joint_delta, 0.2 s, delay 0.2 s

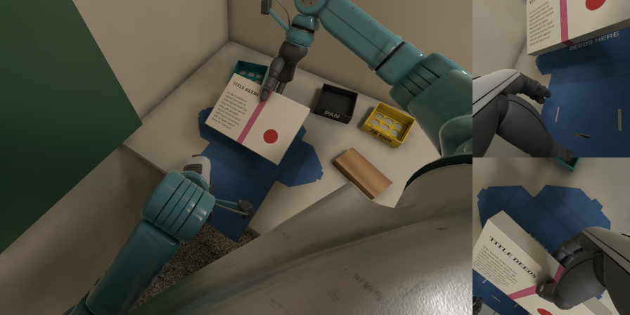R joints 49 51 -32 83 91 -107 85, 439 -289 141, -43 82 -38, 17 -34 -93, 18, tips 16 35 123, 21 68 124, 5 68 124. L joints 26 0 -64 121 -8 -104 43, 322 -66 76, -4 0 -100, -94 35 4, 96, tips 15 12 123, 21 -106 124, 4 -106 125. Torso joints 308. Base. Head -29 60. Camera 127 -33 546, 44 -25 -87, -49 -87 0

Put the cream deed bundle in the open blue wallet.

R488507445479492562460485t502529486i499481494m500486495 L499501500500500501500500 B500500500
